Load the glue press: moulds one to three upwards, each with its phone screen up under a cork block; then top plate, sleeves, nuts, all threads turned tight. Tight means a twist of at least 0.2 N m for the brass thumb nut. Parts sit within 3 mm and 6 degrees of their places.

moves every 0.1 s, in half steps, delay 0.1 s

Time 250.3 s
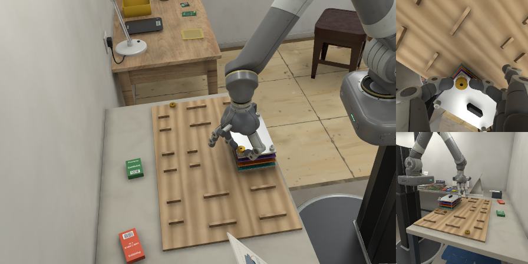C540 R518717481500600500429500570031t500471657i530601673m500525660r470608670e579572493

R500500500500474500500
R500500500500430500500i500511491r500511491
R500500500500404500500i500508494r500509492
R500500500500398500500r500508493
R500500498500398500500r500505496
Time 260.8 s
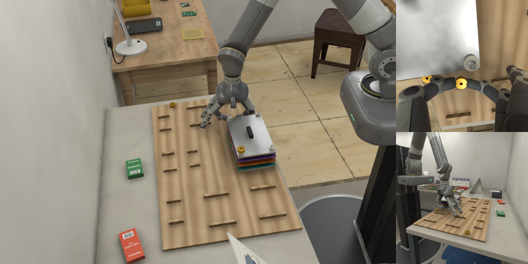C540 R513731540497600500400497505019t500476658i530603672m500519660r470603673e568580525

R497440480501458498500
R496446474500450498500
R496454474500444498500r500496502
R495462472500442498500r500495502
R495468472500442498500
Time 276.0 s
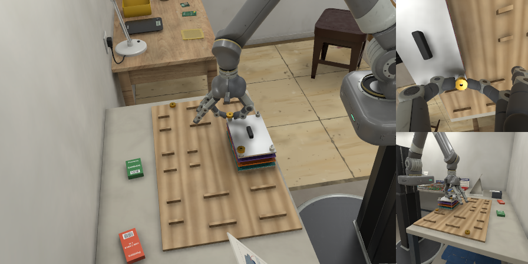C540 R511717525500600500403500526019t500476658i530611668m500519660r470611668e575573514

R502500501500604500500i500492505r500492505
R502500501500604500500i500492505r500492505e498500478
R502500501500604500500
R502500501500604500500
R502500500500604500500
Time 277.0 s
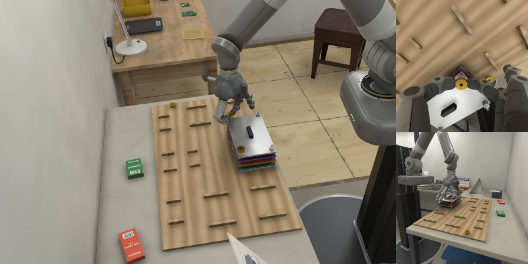C540 R511717525500600499563500577019t500476658i530599675m500519660r470599675e572576497

Rt500498500m500501500
R500500500t500497500m500503500
Rt500496500m500504500
Rt500495500i500507496m500506500r500507496
Rt500498500i500514491r500515491
Ri500514491r500519487
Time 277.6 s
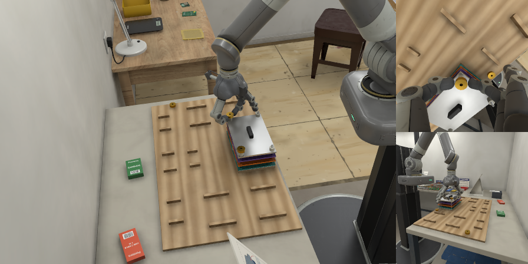C540 R512717525500600500570500571028t500472658i530601674m500523660r470600674e572576495

Rt500501500i500514490r500516488
Ri500513490
R500500500500484500500i500510492r500507494
R500500500500446500500
R500500500498414500500
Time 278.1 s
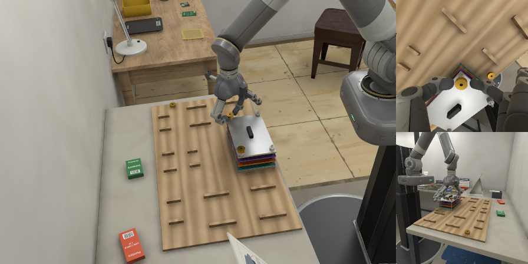C540 R512717525500600500567499575031t500472658i530622659m500526660r470622660e572576495

R499498502498404500500i500501499
R499498502500402500500r500501499
R500500500500402500500
R500500498500404500500i500502498
R498500500500404500500i500502498
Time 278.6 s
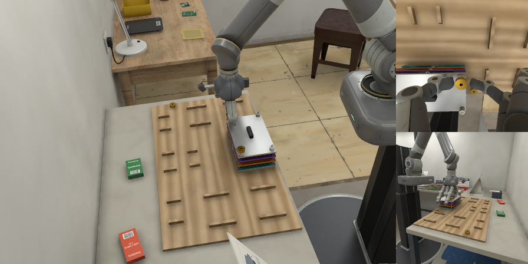C540 R511717525500600500483500599031t500472658i530623659m500526660r470624657e573574504

R498500500500402500500
R500500500498402500500
R502500500498404500500i500503497
R500500500500404500500
R500500498500404500500
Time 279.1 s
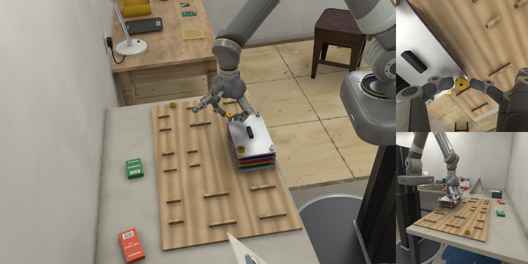C540 R511717525500600500410500544031t500472658i530623659m500526660r470625657e575573513

R500500498500402500500
R500500500500402500500
R502500500500404500500
R502500500500420500500t500505500i500502498m500495500
R500500500500458500500
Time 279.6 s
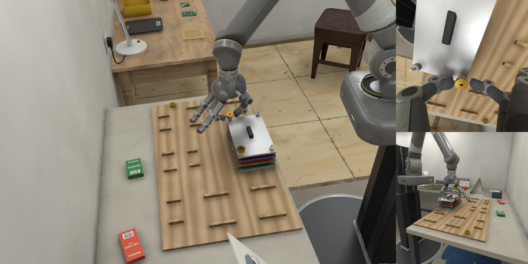C540 R511717525500600500412500453031t500472658i530622659m500526660r470625657e576574520

Rm500495500
Rt500503500m500495500
Rt500498500m500495500
Rt500499499m500498498
R500500500500518500500t500502498i500500499m500495497r500495504
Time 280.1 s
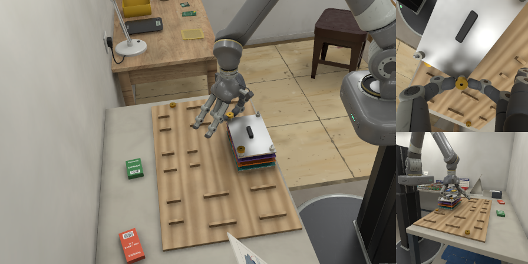C540 R511717525500600500422500437022t500475658i530621660m500520661r470625657e576574522

R500500500500556500500t500505498i500496503m500493496r500493506
R500500502500586500500i500493506r500492506
R500498502500596500500t500505498i500494505m500491496r500492506
R500498500500598500500t500505498i500495503r500492506
R500500500500598500500i500496503r500492505
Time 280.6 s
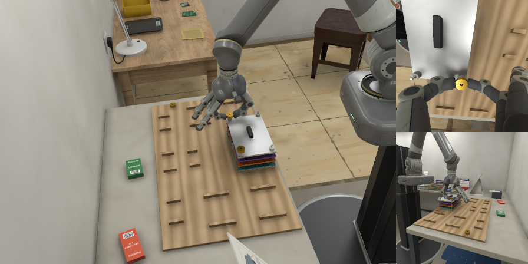C540 R511717525500600500401500489020t500476657i530613667m500519660r470616664e575573517

R500500502500596500500i500498501r500492505
R500498500500596500500r500492505
R502498500500596500500r500492505
R502500500500598500500i500497502r500492505
R500500500500598500500i500495503r500491504
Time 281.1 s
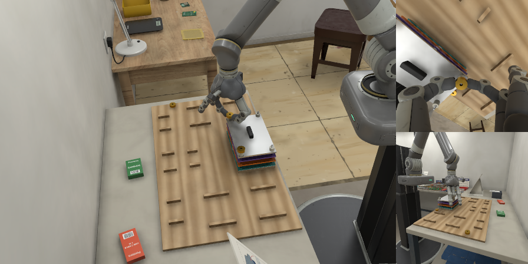C540 R511717525500600500433500574020t500476657i530608670m500519660r470604672e574574509

R500498500500596500500
R502498500500596500500
R502500500500598500500i500498501r500499501
R500500500502598500500
R500498500502596500500i500498501
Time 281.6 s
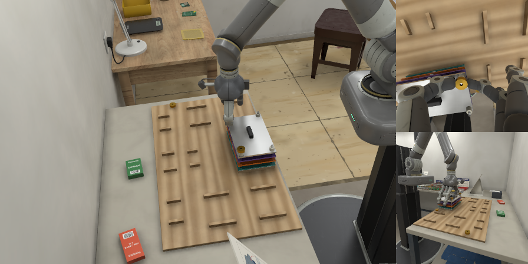C540 R511717525500600499521501598020t500476657i530603673m500519660r470595676e573575501

R500500500500580500500t500503499m500495498
R500500500500544500500t500501500i500501500m500499500
Rt500499500m500501500r500500499
Rt500497500m500502500
Rt500496499m500503499
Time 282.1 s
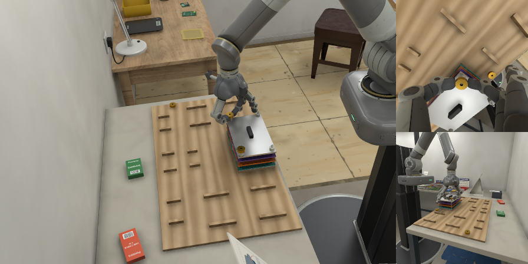C540 R512717525500600500571500571022t500475658i530603673m500520660r470595676e572576494

Rt500496500m500504500r500501500
Ri500503497m500504500r500506498
Rt500499500i500507495r500514493
R500492500i500515489m500502500r500517490
R500484500t500500501i500514490r500516490
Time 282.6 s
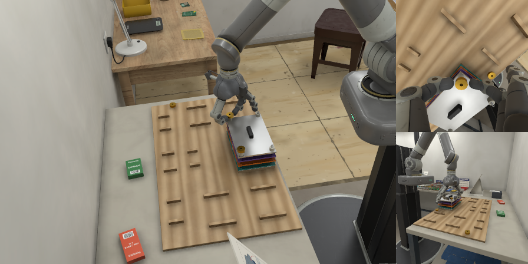C540 R511717525500600500570500571030t500471657i530605671m500525660r470601673e572576494

R502476501500496500500i500513490r500514490
R505472503500492500500t500499501i500509493m500502500r500511492
R507474504500482500500t500499500r500508494
R510478508500470500500
R515482511500458500500
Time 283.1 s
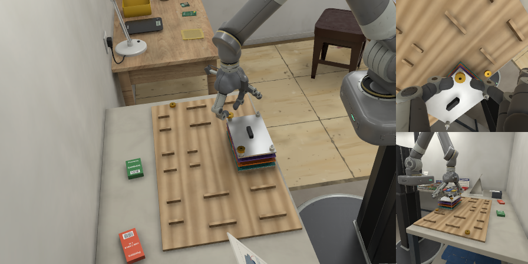C540 R512711526500600500565500576033t500471658i530624658m500527660r470623658e576573495

R519486512500450500500r500501499
R522490513500444500500
R522492515502440500500i500500499
R524496514501438498500
R524498514500438498500i500501499r500502498
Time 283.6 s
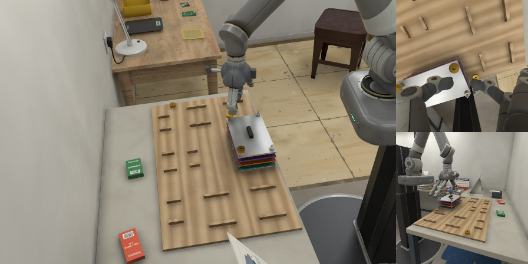C540 R518708529500600501521499598034t500470658i530624658m500528660r470623658e583569501

R522500515500438500500i500503497
R525504516500438500500i500503497
R524506514500438500500i500505496
R522508515500440500500
R522510515502440500500
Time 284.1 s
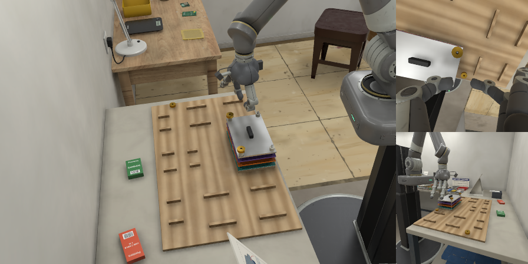C540 R524708533499600501461499592034t500470658i530620661m500528660r470623659e587567507

R524514514502438500500i500503497
R524518514500440500500
R522522515500440500500
R520526514500444500500i500503497
R519530512500452500500
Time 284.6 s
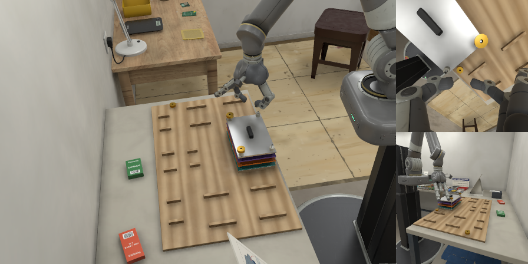C540 R531713537499600501416498554034t500470658i530622659m500528660r470623659e588566513

R517536508500462500500
R510540508500474500500
R505542505500486500500
R502542501
R500536500
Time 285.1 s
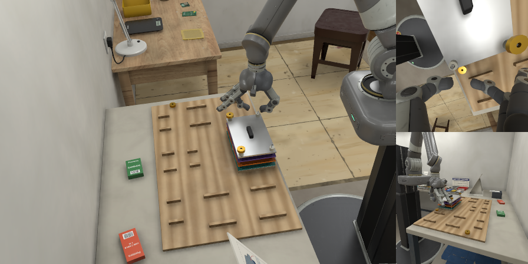C540 R534723539499600500403499525034t500470658i530622659m500528660r470623659e583569518

R500526500
R500518500
R500512500
R500506500
hold
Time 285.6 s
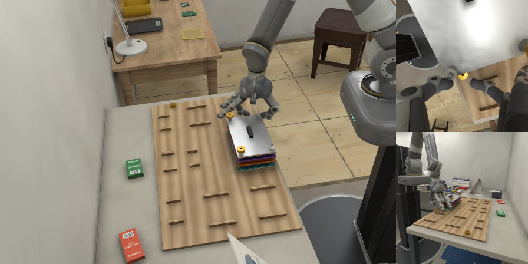C540 R534730540499600501403499525034t500470658i530622659m500528660r470623659e577573520

hold
hold
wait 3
R500510498
R500520498
R500526500
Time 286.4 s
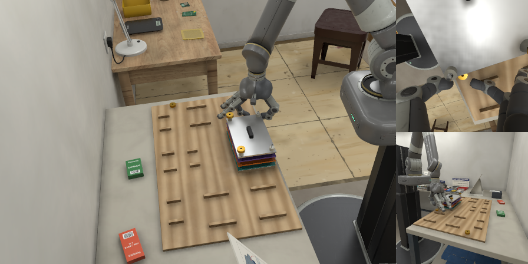C540 R534731539498600501403498525034t500470658i530622659m500528660r470623659e576574521

R500526500
R500520500
R500516500
R500512500
R500510500t500504500i500503497m500496500r500502498
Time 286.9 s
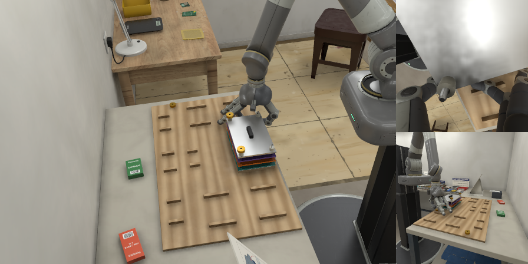C540 R534737539499600501403498525034t500470658i530622659m500528660r470623659e571577523

R500506500t500505500m500495500
R500504500m500495500
Rt500503500i500503497m500495500
Rt500503500m500495500
Rm500495500
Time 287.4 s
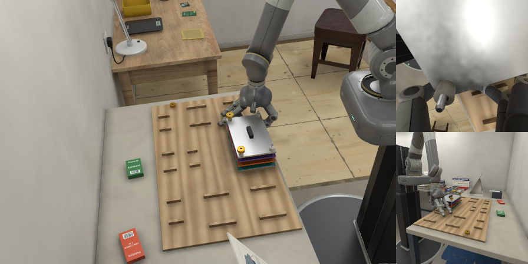C540 R534739539499600501403498525025t500474658i530621660m500522660r470622659e570578523

Rt500498500m500499500
Rt500500499i500503497m500497498r500502498
Rt500502499i500499500m500495497r500499501
Rt500504498i500495504m500493496r500494505
Ri500493505m500494497r500492507
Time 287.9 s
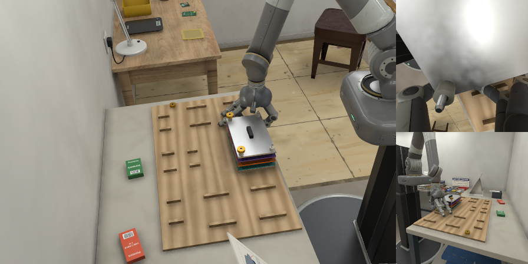C540 R534739539499600501403498525021t500475657i530619662m500519660r470621660e570578523

Rt500505499i500493505m500493498r500491507
Rt500505499i500494505r500492506
R504502499i500495503r500494504
R504496499t500505498i500496503m500492497
R504484499
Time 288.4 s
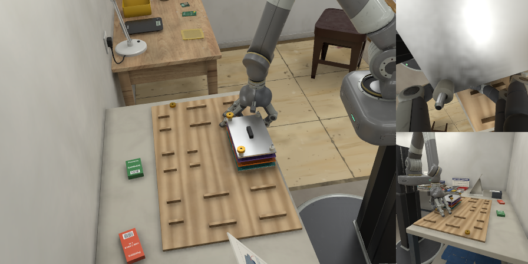C540 R534738539497600501403497525020t500476657i530613667m500519660r470613667e570578523

R504468499i500494504r500495503
R501454498i500498501r500494503
R501438496500504500500
R500426492500506500500i500499501r500494503
R500420485500510498500i500496502r500493503
